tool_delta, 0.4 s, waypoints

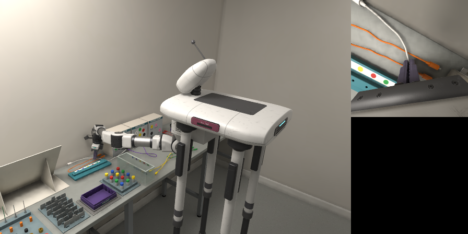R -534 946 1603, -17 98 -3, -4 2 100, 3. Base. Camera 966, 2 35 94, 100 -6 0

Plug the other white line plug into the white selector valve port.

R551464361505499466501 B500500500
